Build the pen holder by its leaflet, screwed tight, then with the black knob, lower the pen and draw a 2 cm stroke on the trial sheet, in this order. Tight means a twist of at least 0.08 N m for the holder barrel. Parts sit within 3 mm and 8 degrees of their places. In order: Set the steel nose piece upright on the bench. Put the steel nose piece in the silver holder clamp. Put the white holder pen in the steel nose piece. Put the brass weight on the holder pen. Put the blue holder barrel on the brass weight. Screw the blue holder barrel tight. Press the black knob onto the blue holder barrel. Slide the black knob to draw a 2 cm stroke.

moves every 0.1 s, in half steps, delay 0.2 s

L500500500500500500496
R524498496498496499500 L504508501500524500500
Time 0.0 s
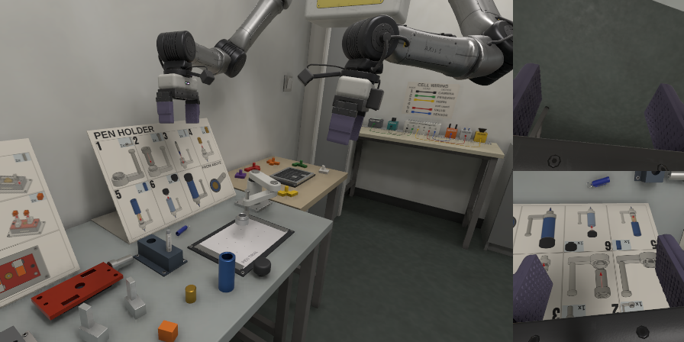C518 R453531435507599485461488409094e473486520 L545527390489599496546508589094e627481419

R561496488493490496500 L513522503500562498492
R589496483488488493500 L523530503499590496500
R595494484488486491500 L525532502499598496489
R590488489488486491500 L521534503499600496500
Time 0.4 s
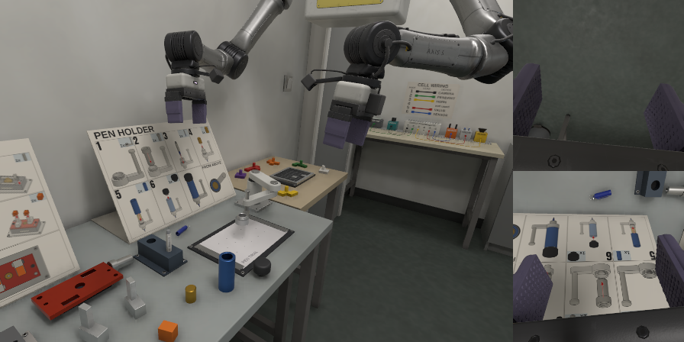C518 R461531433509598482465486407094e475488521 L547530391489599499569508572089e628480418

R590484491486488491500 L521534503497600497496e508478480
R589482495486488491500 L523534503496600499500
R589478495485488489500 L525532502494600499496
R585474496485490489500 L523534503492600500500
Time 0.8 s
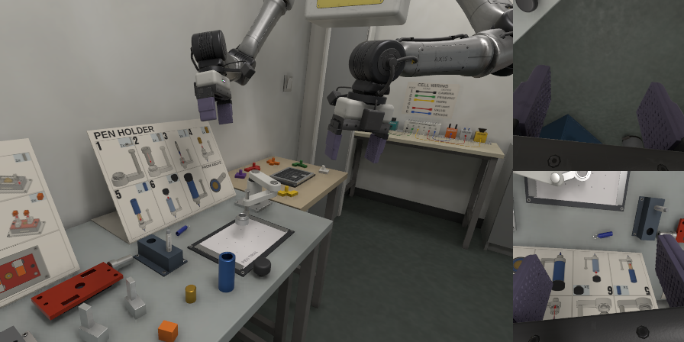C518 R478528431516595474471480406094e482493523 L551536391493600504598506517078e630476414

R582474501487490489500e526514514 L518532500488600503496
R581470504487490489500e524514515 L518532500485598508500
R579466504485492489500e528514516 L518532500486598509496
R578464508485492489500 L521534503488598511500
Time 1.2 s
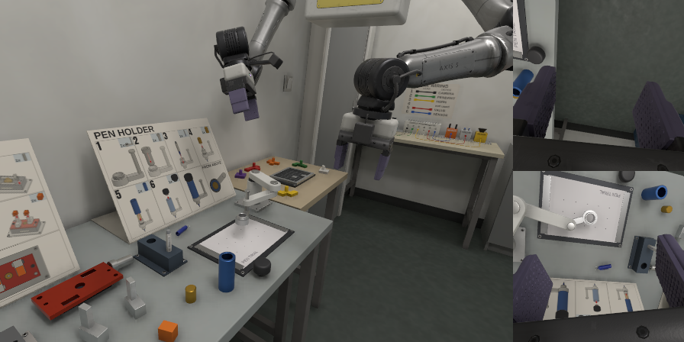C518 R498523431527590466478471407094e489497526 L556544391495600501579505439070e633473412

R574462509485492489500 L519532504491600514496
R570460510485494489500 L517532504493600516500
R569456513485494489500 L519532504497598515496
R565454516485494489500 L519532504499598515500e502488491
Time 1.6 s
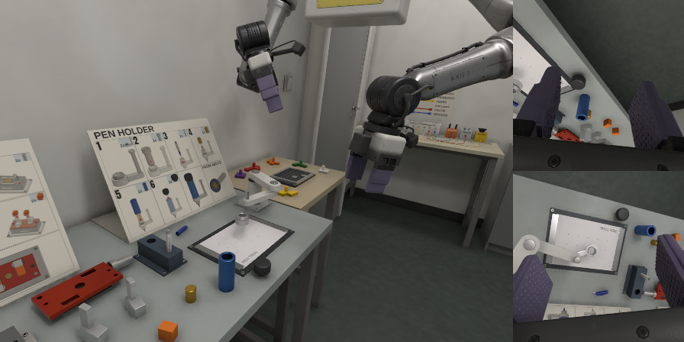C518 R514515432535583458480462409094e495500530 L560551392485599501519503402062e637471411

R561452516485496487500 L520532506501598514496
R557450517483496488500 L522532505503598514500
R552450521485496489500 L522532507507596511500
R548448522485498489500 L520530508509596510496
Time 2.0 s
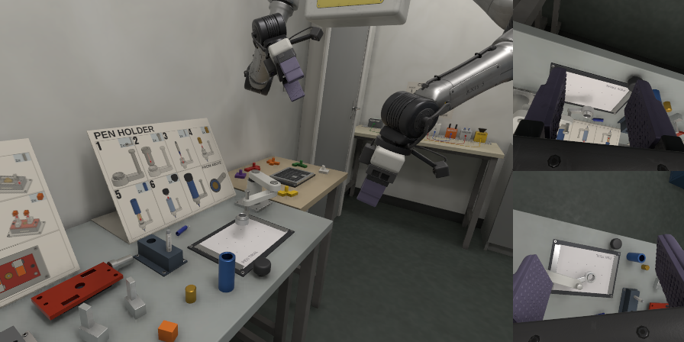C518 R527505436543575450480454414094e501502533 L564558393480597514450502413054e638469410

R546446522485498487500 L520530506509596510500
R537458518488498491500 L520524506508574506500
R519480510493498496500 L511512504505538503500
L502502500
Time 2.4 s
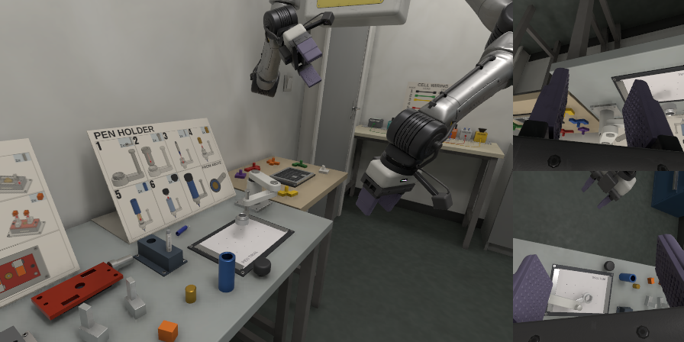C518 R538494440550565443477446419094e507504537 L569565394488594531407500464050e632471411

hold
hold
B501500498
B506500490
B512500479
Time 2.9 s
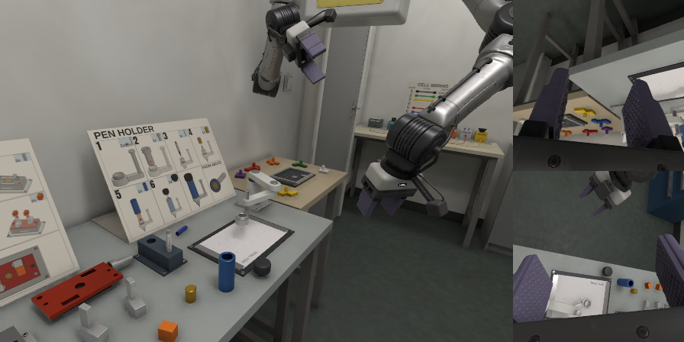C518 R539492441551564442477445420094e509504538 L570566395491594533404500473050e630472411

B519500468
R498498499 B525500458
B531501448
B537503440
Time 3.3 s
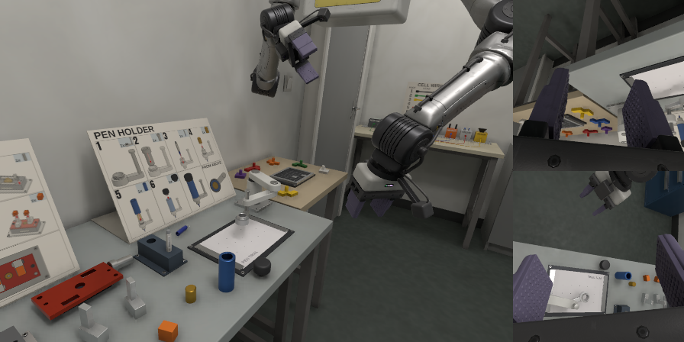C518 R532492440548564439473445421094e507504538 L560566392493594534402500478050e621472405

B542505432
B545508427
B548510422
B549513419
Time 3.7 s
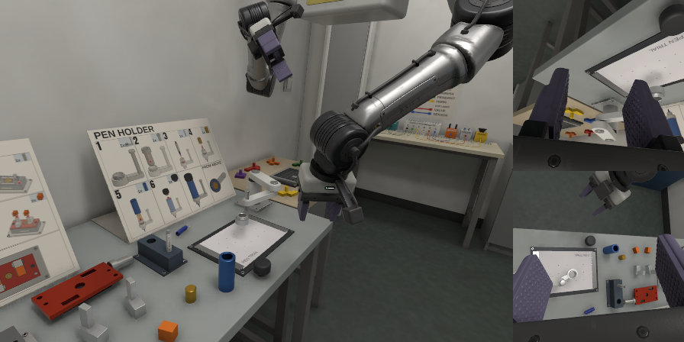C518 R511492436537563432460445427094e503504537 L531566384498594534400500495050e593472387

B549517417
B548520418
B546522420
B542523423
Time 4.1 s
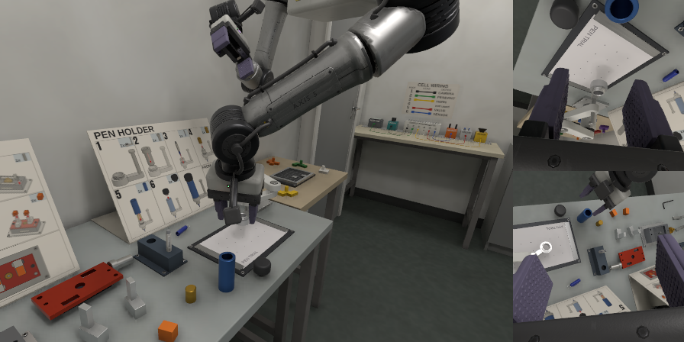C518 R484492433520563425444445438094e500504534 L491565378506594534402500518050e553472367

B538524428
B533523434
B527522441
B522520450
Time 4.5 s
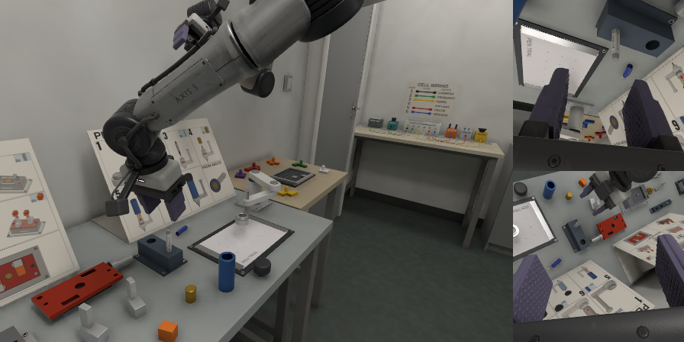C518 R462492434503564423431445452094e500504529 L457565379514594532408500540050e514472354

B517516460
B512512470
B507508481
hold
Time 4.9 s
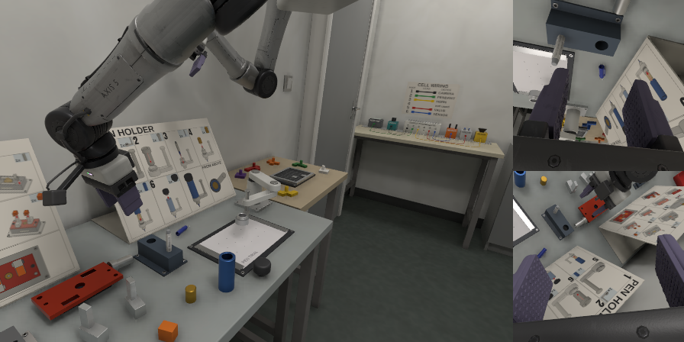C518 R451492436492563423425445462094e502504524 L438566382518594529415500552050e489472349

hold
hold
hold
hold
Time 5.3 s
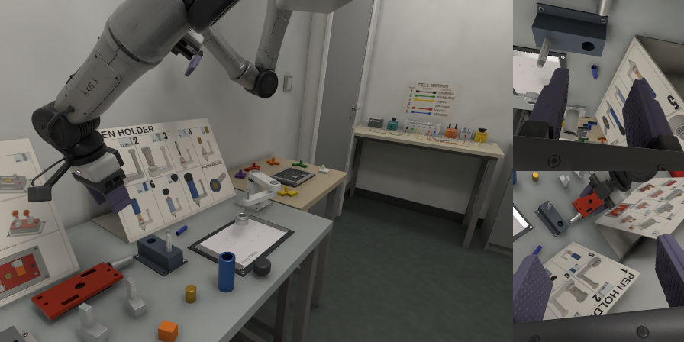C518 R448492437488564424424445466094e503504523 L432565384519594528417500556050e484472348

hold
R500508500e500508500 L500508500e500508500
R500522500e500522500 L500522500e500522500
R500538500e500536500 L500536502e500536500
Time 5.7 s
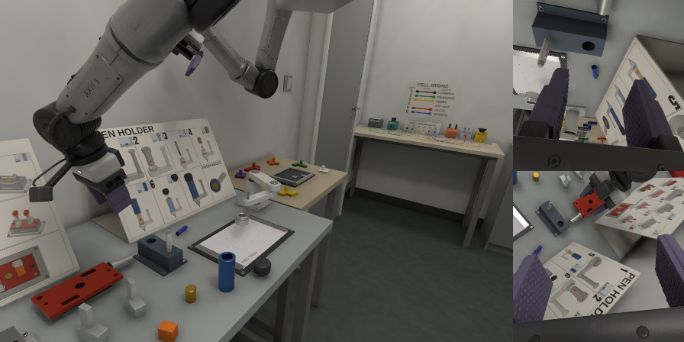C518 R448492437488564424424445466094e503504523 L433566384519594528417500556050e484472348

R500548500e502544501 L500548502e499546504
R500554500e505544503 L500554500e500550508
R500548500e504544501 L500550500e499546504
R500544500e502544501 L500546500e500544502
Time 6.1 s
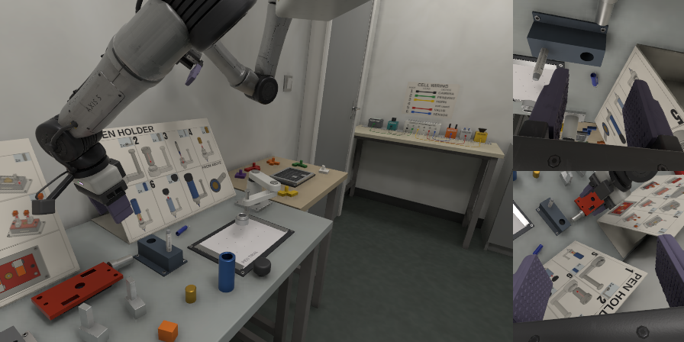C518 R448499437488564424424445466094e503510523 L432573384519594528417500556050e484479349

R500540500e500542500 L500542500e500542498
R500544500e500542502 L500542500e500542500
R500542500e500542500 L500542500e500542500
R500542500e500542500 L500542500e500542500
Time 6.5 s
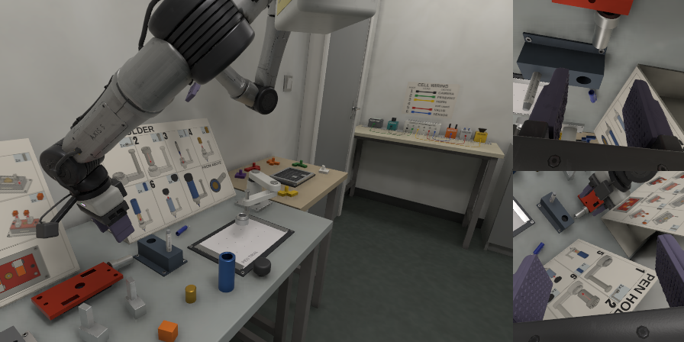C518 R448509437488564424424445466094e503520523 L432583384519594529417500556050e484488350

R500540500e500542500 L500540500e500542498
R500534500e496542499 L500534500e501538494
R500520500e493534496 L500520500e502528489
hold
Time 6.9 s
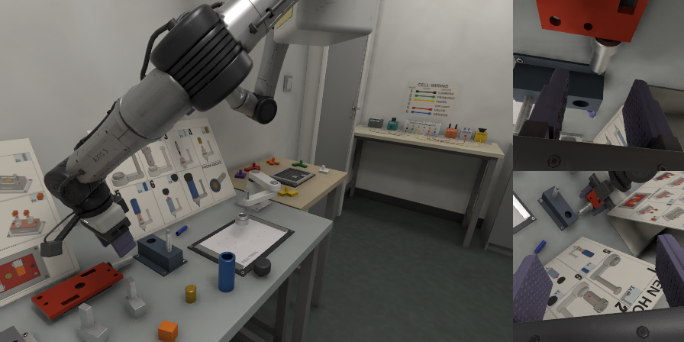C518 R448518437488564424424445466094e504528523 L433592384519594528417500556050e484497350

hold
hold
hold
hold
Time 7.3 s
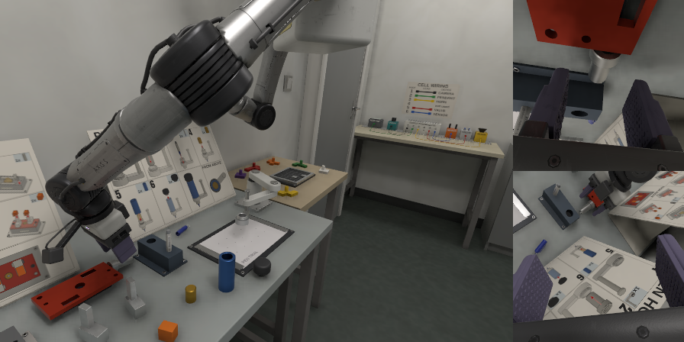C518 R448521437488563424424445466094e502533523 L432594384519594528417500556050e484500348

L500512500500500500494
L500520500500500500490
L500524502
L500524500
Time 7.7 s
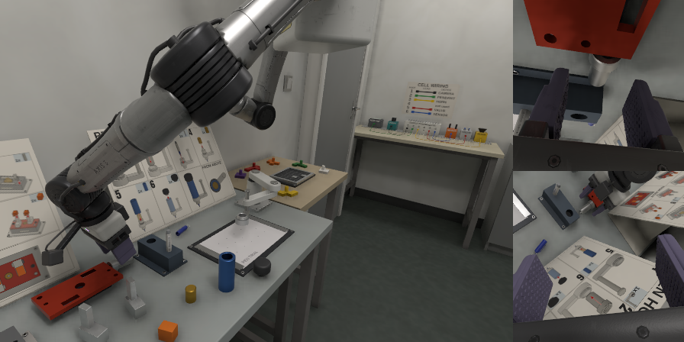C518 R448521437488564424424445466094e503533523 L432596384519594528417500556050e484501349

L500522498
L500520500
L500512500
hold
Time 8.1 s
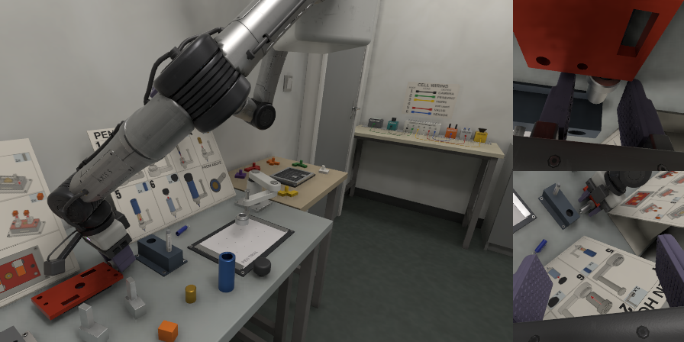C518 R448521437488564424424445466094e503533523 L432600384520594529417500556040e483504353

hold
L498500500500500500460
hold
hold
hold
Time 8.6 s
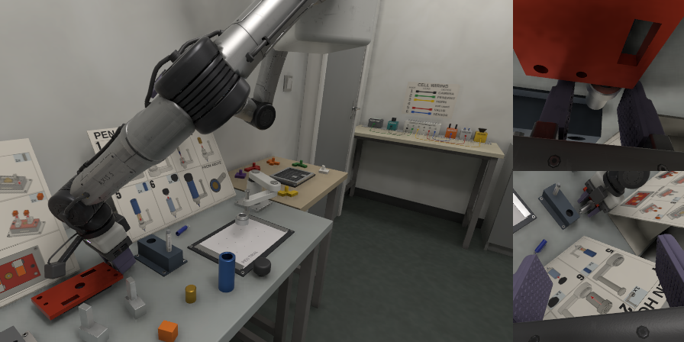C518 R448521437488564424424445466094e503533523 L432601384520594529417500556040e483504354

hold
hold
hold
hold
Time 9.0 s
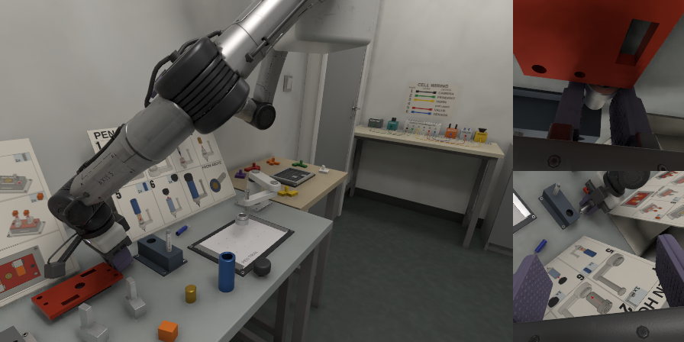C518 R448521437488564424424445466094e503533523 L432601384520594529417500556025e483504354

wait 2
L502470501495504503500
L506440499490508509500
L520424481477516518500
L539428466465526527500
L562444457461530534500
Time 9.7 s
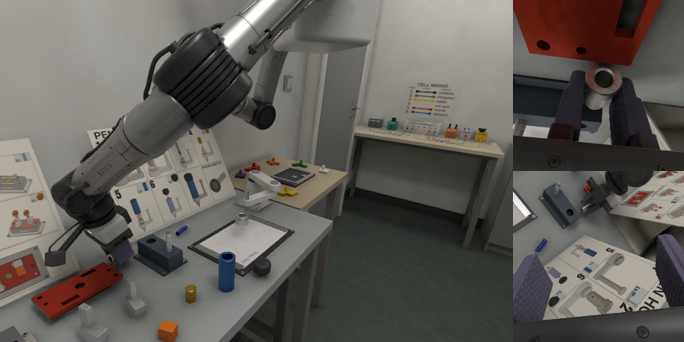C518 R448521437488564424424445466094e503533523 L433595384517595524419500558025e484501348

L573466450462530538500
L582484446464532539500
L582494446466532541500
L580496446467530545500
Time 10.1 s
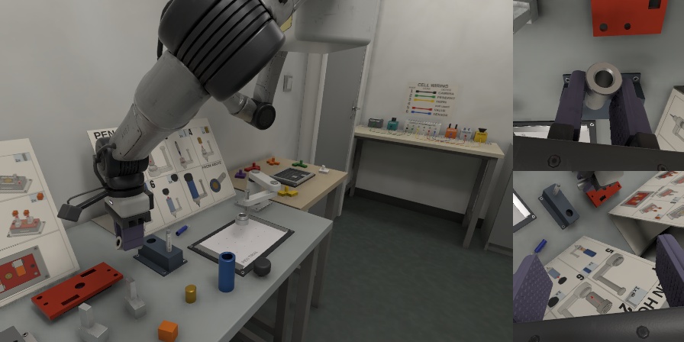C518 R448521437488564424424445466094e503533523 L444583375496600497432500573025e494490331

L578496447470530546500
L578498447472532548500
L578500447475532549500
L575506452479532550500
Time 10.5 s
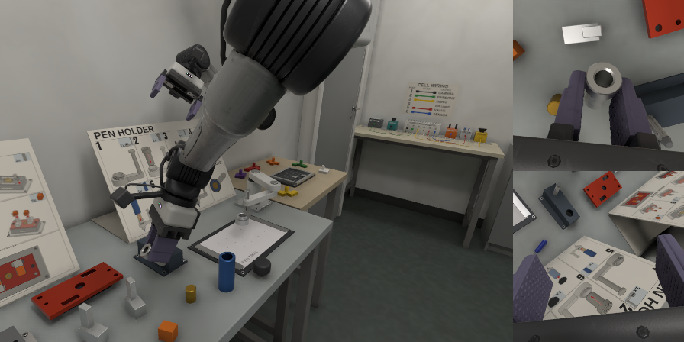C518 R448521437489564424424445466094e503533523 L461582364463590478450500586025e512487322

L570514457483530549500
L556522468487526542500e538516505
L540528478492520535500
L520534487493518530500
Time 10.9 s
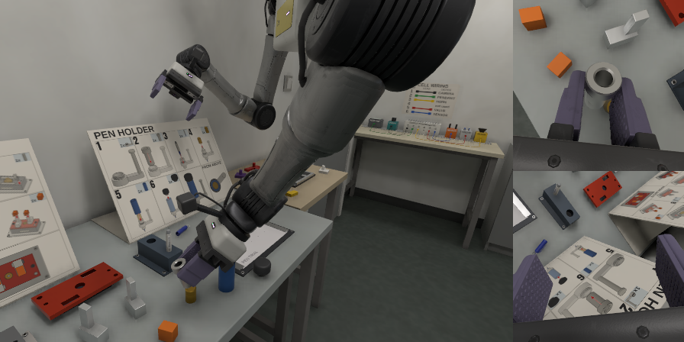C518 R448521437489564424424445466094e503533523 L477583353430568478470500595025e528487319

L515540492494516526500
L510544498495512522500
L504544501497508515500
L500528502
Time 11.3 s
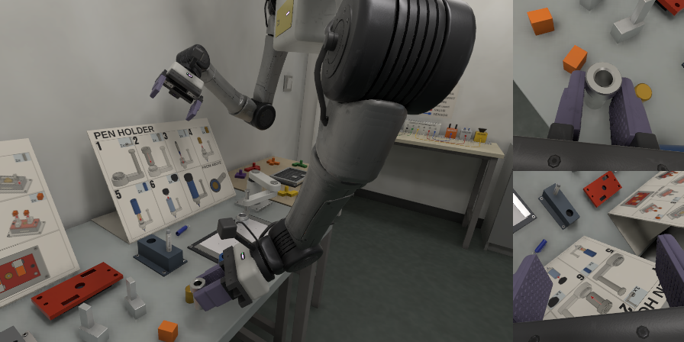C518 R448521437488564424424445466094e503533523 L483591350414549486484500599025e531494323

hold
hold
hold
L498504500
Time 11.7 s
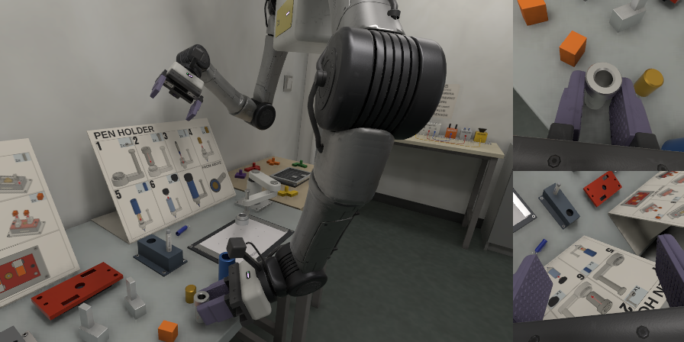C518 R448521437488564424424445466094e503533523 L483597350410543489487500599025e531500328

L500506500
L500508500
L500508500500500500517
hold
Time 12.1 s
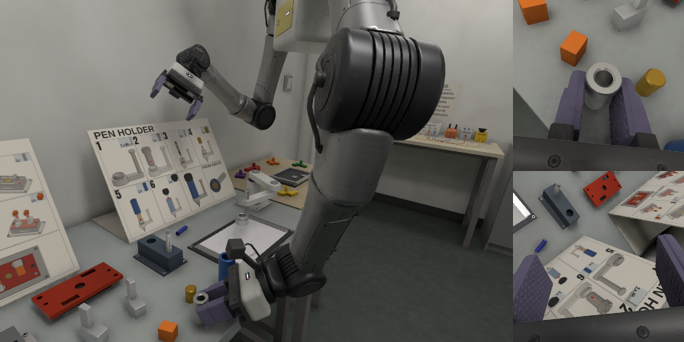C518 R448521437488564424424445466094e503533523 L483597350410543488487500599025e531501328

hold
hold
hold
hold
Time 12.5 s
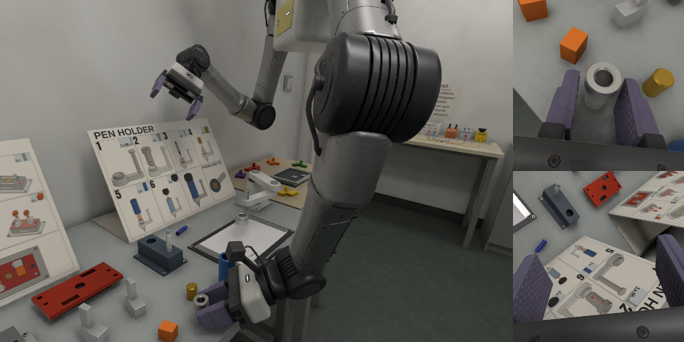C518 R448521437488564424424445466094e503533523 L483598350410543489487500599038e531502329

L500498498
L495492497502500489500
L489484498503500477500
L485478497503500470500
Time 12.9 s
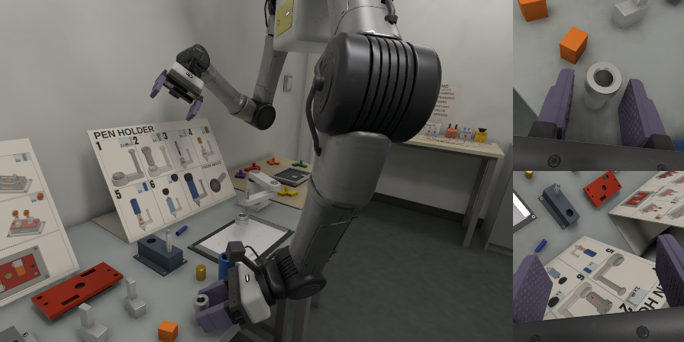C518 R448521437488564424424445466094e503533523 L483598350410543488487500599042e531501328

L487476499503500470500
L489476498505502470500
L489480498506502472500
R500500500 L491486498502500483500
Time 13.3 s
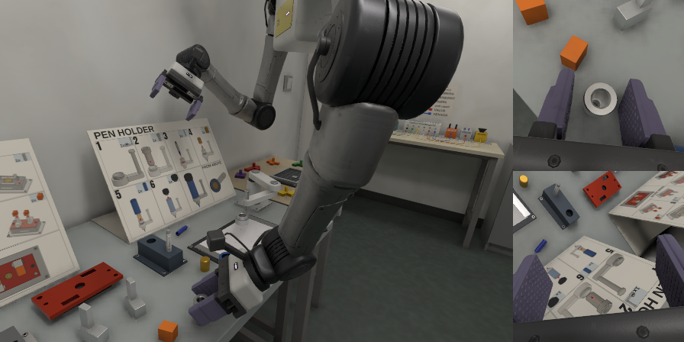C518 R448521437488564424424445466094e503533523 L481594350420559489487500599042e530493322

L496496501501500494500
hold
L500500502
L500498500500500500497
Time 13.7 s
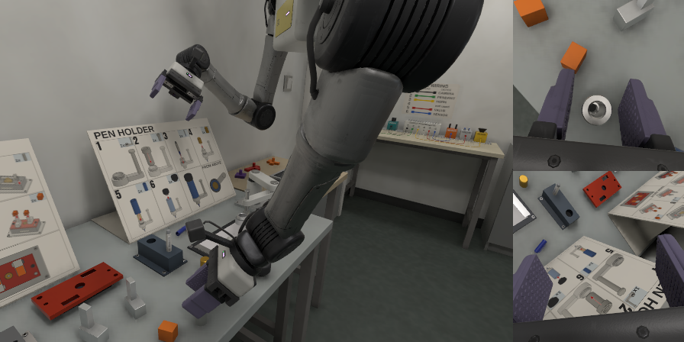C518 R448521437488564424424445466094e503533523 L479591349429569491487500599042e529487319

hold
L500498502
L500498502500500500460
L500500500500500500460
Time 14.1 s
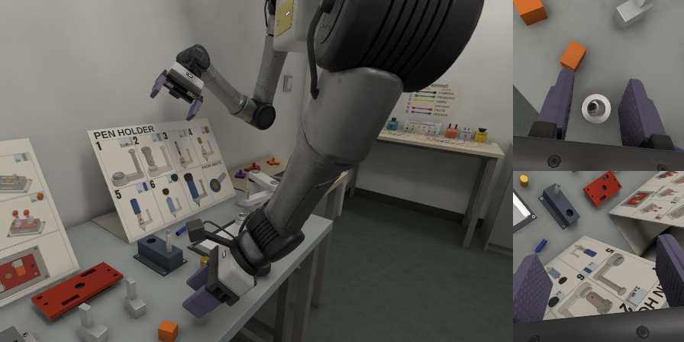C518 R448521437488564424424445466094e503533523 L479591350429570491487500599042e529487319

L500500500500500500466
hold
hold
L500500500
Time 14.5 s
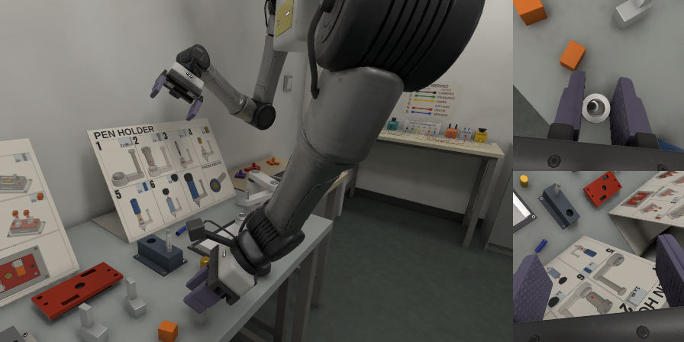C518 R448521437488564424424445466094e503533523 L480591350429570491487500599025e529487318

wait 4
L500472502500504500500
L501442506500508500500
L504420518500512500500
L507414537500516500500
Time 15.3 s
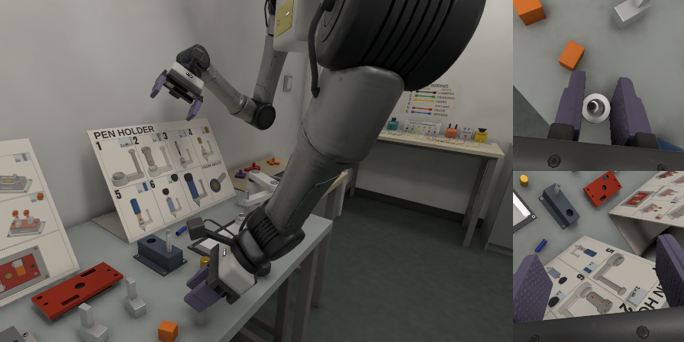C518 R448521437488564424424445466094e503533523 L480589350429570492489500599025e529486318

L511424563500518502500e506460482
L512438579500518502500
L516456593500518500500
L517470599500518500500
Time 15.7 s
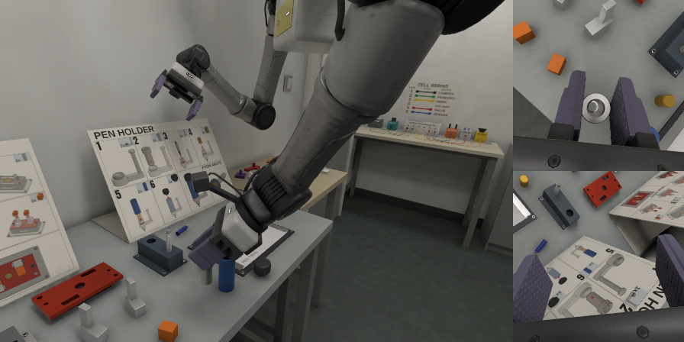C518 R448521437488564424424445466094e503533523 L481572358428570499499500600025e532475312

L518484603500518500500
L518492605500520500500
L518496605502520500500
L518498605502518500500e471556534
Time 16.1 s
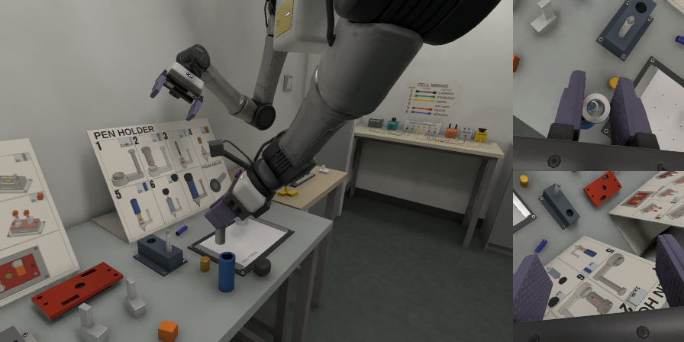C518 R448521437488564424424445466094e503533523 L485565378429570508512500599025e530479314

L520500604500518500500e468560540
L520500604500518500500e471562544
L519502600500518500500
L518504594500518500500
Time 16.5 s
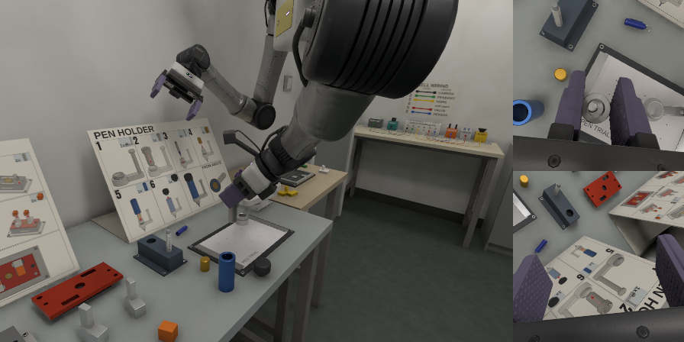C518 R448521437488564424424445466094e503533523 L488565397430570517524500597025e525491321

L513512573502514500500
L509520547502510500500
L505516521
hold
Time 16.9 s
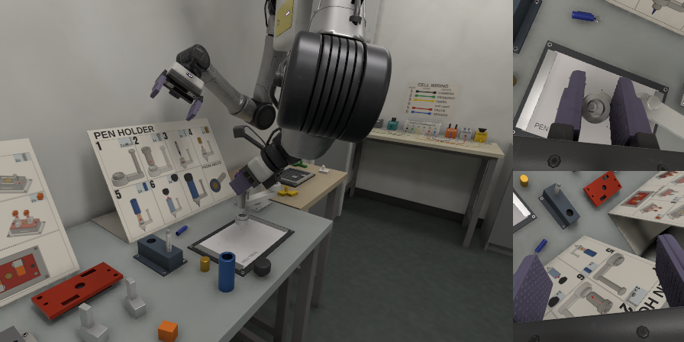C518 R448521437488564424424445466094e503533523 L492566419433570526537500593025e521503331

hold
hold
L500510498
L500522498
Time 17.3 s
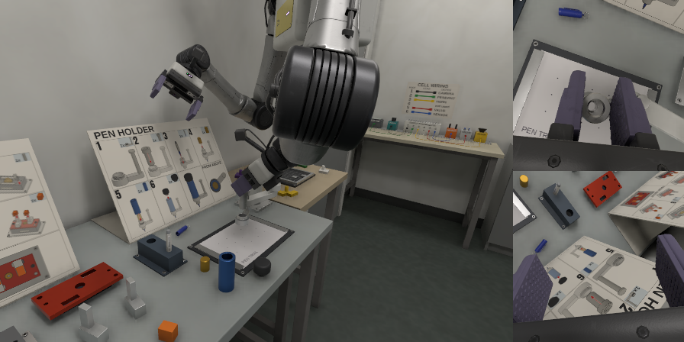C518 R448521437488564424424445466094e503533523 L493568422434570528539499592025e520505333

L500528500
L500526500
L500534500
L500542500
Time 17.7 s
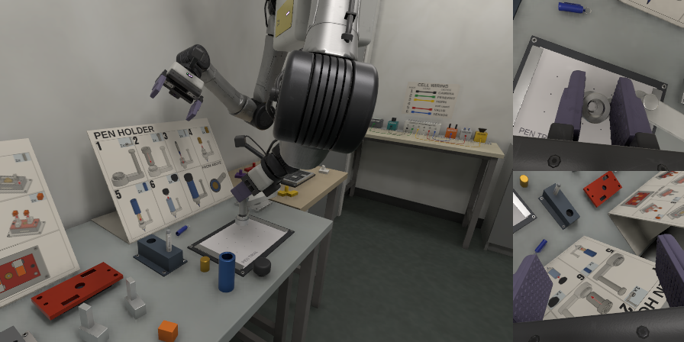C518 R448521437488564424424445466094e503533523 L493573421434570528539500592025e520506334

L500544500e494514518
L500538500
L500522500
hold
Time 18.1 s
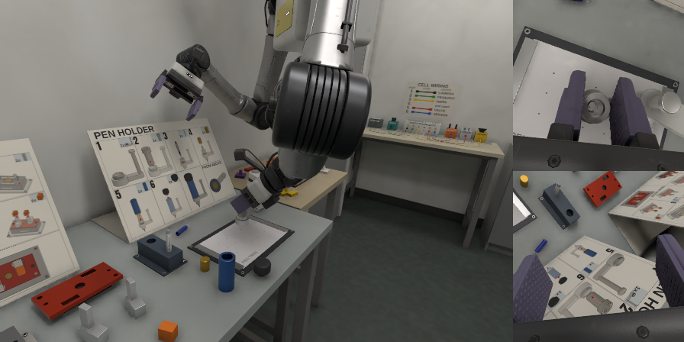C518 R448521437488564424424445466094e503533523 L493581421434569528539499592025e520509337

hold
L500500500
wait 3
L500502500500500500512
hold
hold
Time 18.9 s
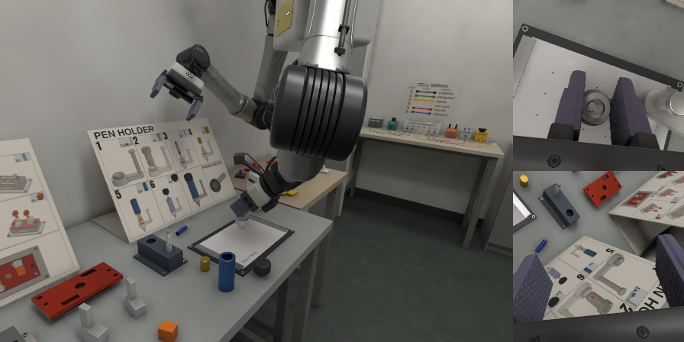C518 R448521437488564424424445466094e503533523 L493583422434570528539500592025e520509338

hold
L500496500
L500474498
L495446495500500502500
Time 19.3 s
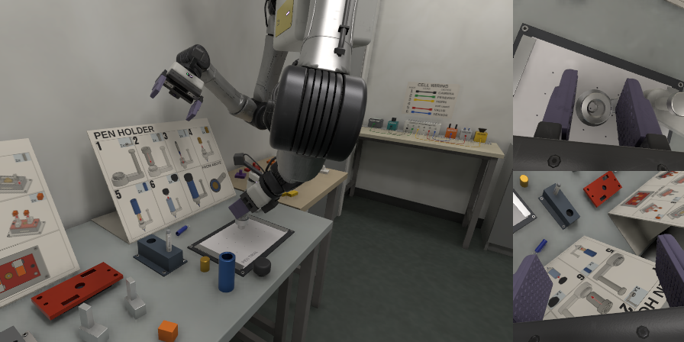C518 R448521437488564424424445466094e503533523 L493583422434570528539500592037e520509338

L474434475
L446438455501500504503
L426458437501500504500
L418480431501500504505
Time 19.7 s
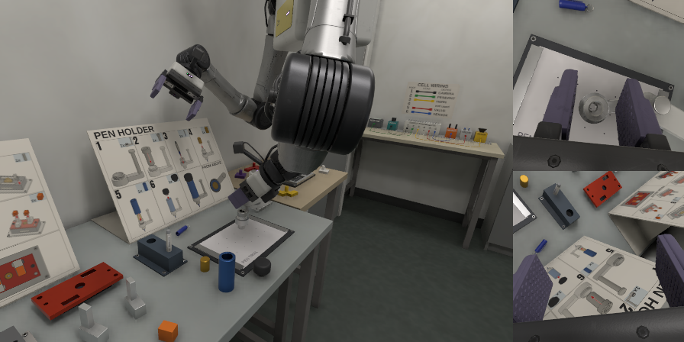C518 R448521437488564424424445466094e503533523 L491574420433569528539500592037e519505334

L418494429501500504500
L415498427503500503506e482450469
L415500427503500503500e482454475
L418502429501500504500
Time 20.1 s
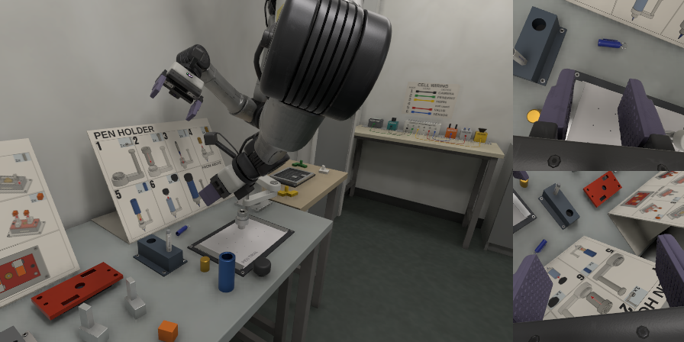C518 R448521437488564424424445466094e503533523 L475568406432567529539500592042e516493325

L433512442501500504500
L454520460
L477518479
L492508492
